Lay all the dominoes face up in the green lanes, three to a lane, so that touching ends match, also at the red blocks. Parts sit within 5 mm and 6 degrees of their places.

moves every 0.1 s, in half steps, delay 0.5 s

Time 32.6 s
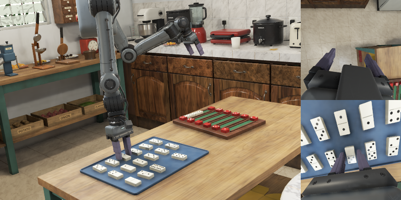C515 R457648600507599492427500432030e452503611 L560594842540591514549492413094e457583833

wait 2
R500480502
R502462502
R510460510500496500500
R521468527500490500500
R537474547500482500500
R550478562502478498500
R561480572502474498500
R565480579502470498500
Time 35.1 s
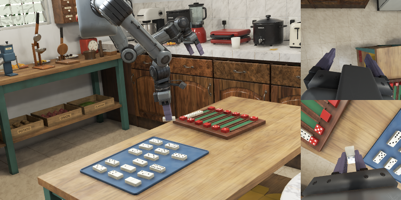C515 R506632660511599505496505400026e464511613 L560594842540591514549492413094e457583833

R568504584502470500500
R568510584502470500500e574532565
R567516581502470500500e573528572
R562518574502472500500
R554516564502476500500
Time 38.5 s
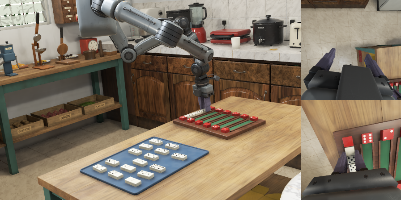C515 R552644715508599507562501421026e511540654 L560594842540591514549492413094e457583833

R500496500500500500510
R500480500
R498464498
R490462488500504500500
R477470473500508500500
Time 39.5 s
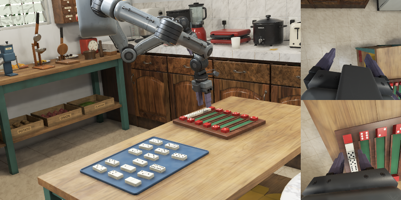C515 R550637713509599507560500420044e510538651 L560594842540591514549492413094e457583833

R428500415500528502500
R430500416500528502500
R430500416499528504500
R429500418499526504500
R429500418500526502500
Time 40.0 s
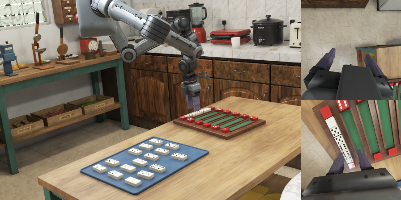C515 R534636694509600505541501409044e498533635 L560594842540591514549492413094e457583833

R430500416500528502500
R430500416500528502500
R430500416500528502500
R430500416500528502500
R429500418500526502500
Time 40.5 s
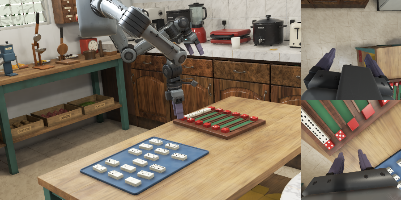C515 R514636670507600502516501401044e478523619 L560594842540591514549492413094e457583833

R429500418500526502500e451454492
R430500416502528502500e450460496
R430500416502528502500e457460499
R430500416500528502500
R429500418500526502500
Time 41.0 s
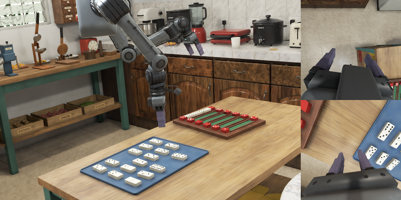C515 R495636647506600500488500401044e461508612 L560594842540591514549492413094e457583833

R430502416502526502500
R430506416502528502500
R430512416500528502500
R431518418500526502500
R436520425502524502500
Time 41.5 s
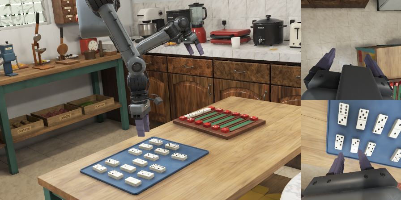C515 R475636624503600499463500407044e449496611 L560594842540591514549492413094e457583833

R444520435502522502500
R458516448500518500500
R470512465500512500500
R482508480
R492506490500504500500
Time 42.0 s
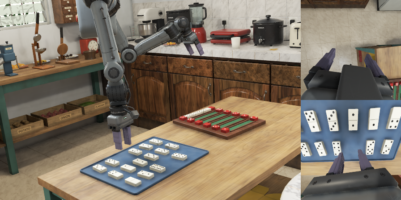C515 R456639601501600499440500420044e447494612 L560594842540591514549492413094e457583833

hold
hold
R500500500
hold
hold
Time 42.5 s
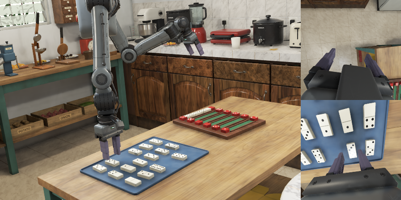C515 R447642590500600500431500428044e449499611 L560594842540591514549492413094e457583833

R501514496498496502500
R501524494e523530499
R500524498500498500500e522530501
R500518498500498500460e516520501
R500512500500500500460
R500504500500500500460
R498502500500500500500
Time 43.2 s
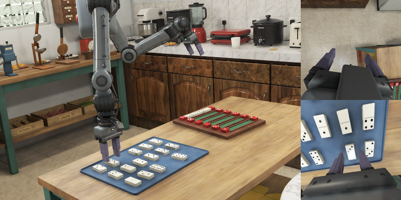C515 R447645589500600499431499427044e450501611 L560594842540591514549492413094e457583833

hold
R500500500500500500470
hold
hold
hold
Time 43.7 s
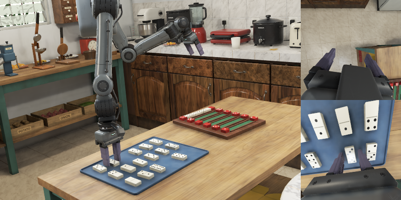C515 R446648589500600500432500427037e454505611 L560594842540591514549492413094e457582833

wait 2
R500480500
R502462502
R510460510500496500500
R523468525500490500500
R540474543502482498500
R553478558502476498500
R563480568502472498500
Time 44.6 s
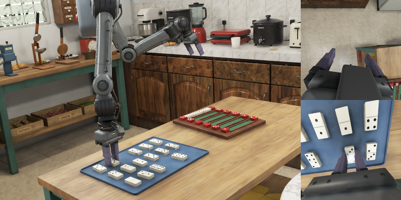C515 R446647589500600500432500427026e453504611 L560594842540591514549492413094e457582832

R570480576502470498500
R573480579502468498500
R573482579502468498500
R572488578502468500500
R572496578504468501500
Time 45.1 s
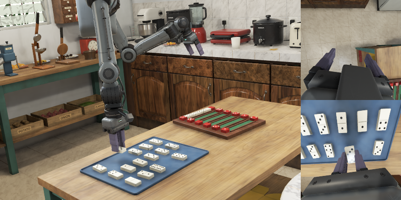C515 R457637600501600500444501417026e449492612 L560594842540591514549492413094e457582833

R573500579504468499500
R573500579502468498500
R573500579502468498500
R573500579502468500500
R572500578502470500500
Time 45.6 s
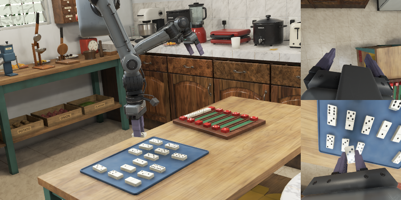C515 R475633619501600502469502405026e450491612 L560594842540591514549492413094e457582833

R572500578504470501500
R572500578504468501500
R573500579502468500500
R573502579502468500500
R573506579502468500500
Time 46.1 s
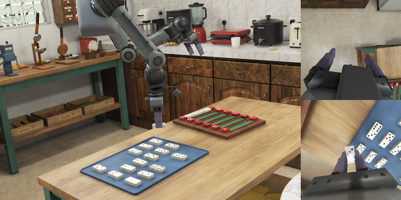C515 R497633644500600505503505400026e461506612 L560594842540591514549492413094e457582833

R572512578502468500500
R570516576502468500500e575556552
R565518571502472500500e571544554
R559516561502476500500
R544514546502480500500
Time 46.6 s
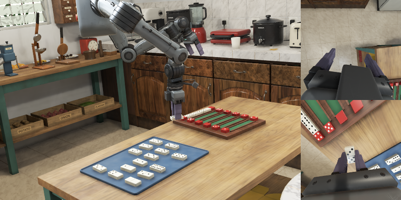C515 R515633663498600508530508405026e473520617 L560594842540591514549492413094e457582833

R530512533500486500500
R516508520500492500500
R508502510
R504500501
hold
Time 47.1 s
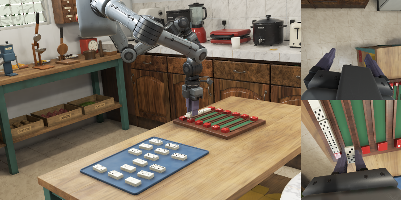C515 R534637683495599509555510417026e492534630 L560594842540591514549492413094e457583833

R500502500
hold
hold
hold
hold
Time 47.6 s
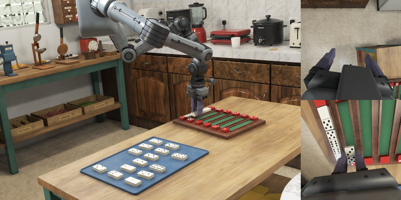C515 R538639688494599509561511422026e496537635 L560594842540591514549492413094e457583833

R500512500
R498522500
R496522499
R498516498
R501510494
R501504494498500500500
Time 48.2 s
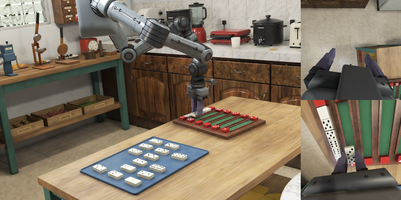C515 R539639688494599509561511422026e496537635 L560594842540591514549492413094e457583833

R501504496491500492500
R498504500484500487500
R498504500488500491500
hold
hold
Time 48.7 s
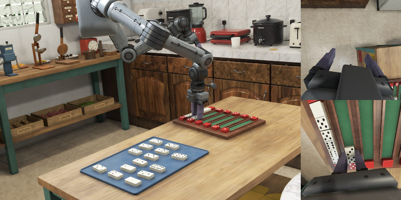C515 R538644688494599509561511421026e496539637 L560594842540591514549492413094e457583833

R500502500500500500510
R500502500500500500508
hold
hold
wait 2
R500496500502500500510
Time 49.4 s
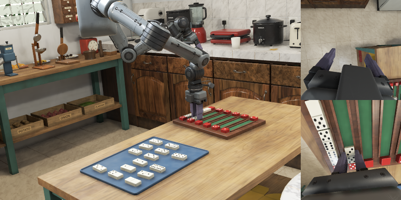C515 R538644687500600500562500421026e497540637 L560594842540591514549492413094e457583833

R500480500
R498464498
R496462491498504500500
R492468482498512500500
R484482468500520500500
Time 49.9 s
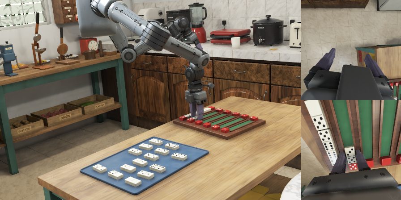C515 R538645688500600501562500421034e497540637 L560594842540591514549492413094e457583833

R479494455500526500500
R475500446500530500500
R471500441500534500500
R470500439500534500500
R470500439500534500500
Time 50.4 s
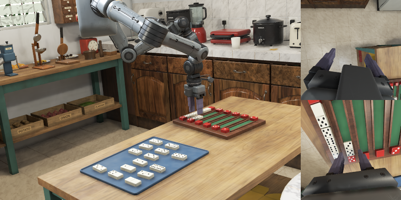C515 R537636685501600500556500417044e495536634 L560594842540591514549492413094e457583833

R472500439500536500500
R472500439500536500500
R470500439500534500500
R470500439500534500500
R472500439500536500500
